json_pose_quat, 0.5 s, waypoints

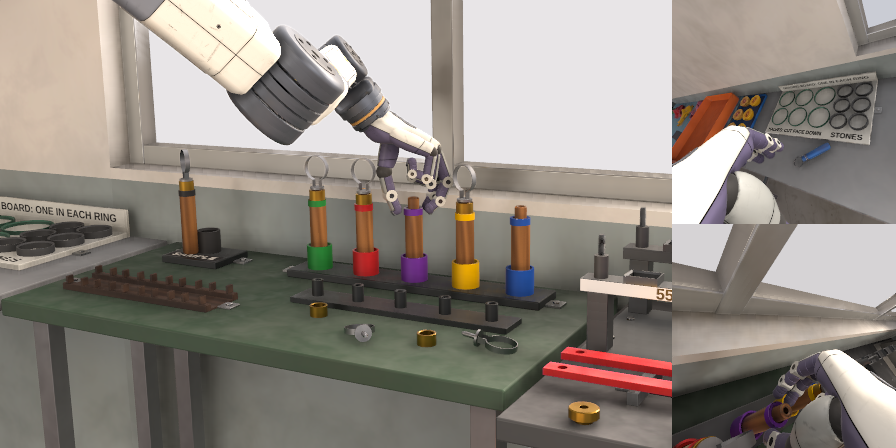R 448 -704 922, -1 -2 -100, -9 -100 2, 31, tips 15 23 124, 24 69 125, 6 69 126, -10 42 59, -22 41 53. L 609 -5 1147, 0 0 -100, -100 0 0, 96, tips 15 12 123, 21 -106 124, 4 -106 125, -13 -107 122, -28 -104 102. Base. Camera -955 -277 1220, 95 -21 -22, -23 -97 -3
{"right": {"position": [0.448, -0.704, 0.922], "rotation": [0.011, 0.999, -0.044, -0.004], "gripper": 0.031, "thumb": [0.015, 0.023, 0.124], "index": [0.024, 0.069, 0.125], "middle": [0.006, 0.069, 0.126], "ring": [-0.010, 0.042, 0.059], "little": [-0.022, 0.041, 0.053]}, "left": {"position": [0.609, -0.005, 1.147], "rotation": [0.000, 0.707, -0.707, 0.000], "gripper": 0.096, "thumb": [0.015, 0.012, 0.123], "index": [0.021, -0.106, 0.124], "middle": [0.004, -0.106, 0.125], "ring": [-0.013, -0.107, 0.122], "little": [-0.028, -0.104, 0.102]}, "base": [0.000, 0.000, 0.000]}

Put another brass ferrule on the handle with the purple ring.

{"right": {"position": [0.443, -0.696, 0.947], "rotation": [0.011, 0.998, -0.061, -0.004], "gripper": 0.034, "thumb": [0.015, 0.022, 0.125], "index": [0.024, 0.071, 0.125], "middle": [0.006, 0.071, 0.126], "ring": [-0.010, 0.040, 0.066], "little": [-0.022, 0.041, 0.058]}}
